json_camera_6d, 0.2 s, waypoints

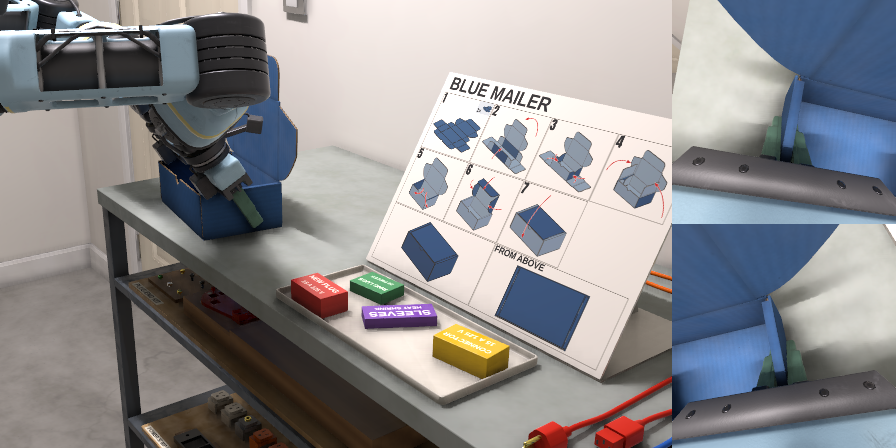R -135 -12 1361, 45 73 52, 46 31 -83, 9. L -231 -77 1536, 44 73 52, 47 31 -83, 9. Base. Camera 486, 0 -94 -35
{"right": {"position": [-0.135, -0.012, 1.361], "rotation": [0.764, -0.614, 0.198, 0.462, 0.306, -0.833], "gripper": 0.009}, "left": {"position": [-0.231, -0.077, 1.536], "rotation": [0.767, -0.607, 0.207, 0.466, 0.307, -0.830], "gripper": 0.009}, "base": [0.000, 0.000, 0.000]}

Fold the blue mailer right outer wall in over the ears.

{"right": {"position": [-0.135, -0.012, 1.361], "rotation": [0.771, -0.605, 0.200, 0.455, 0.303, -0.837], "gripper": 0.028}, "left": {"position": [-0.231, -0.076, 1.537], "rotation": [0.775, -0.596, 0.208, 0.459, 0.305, -0.835], "gripper": 0.028}, "base": [0.000, 0.000, 0.000]}
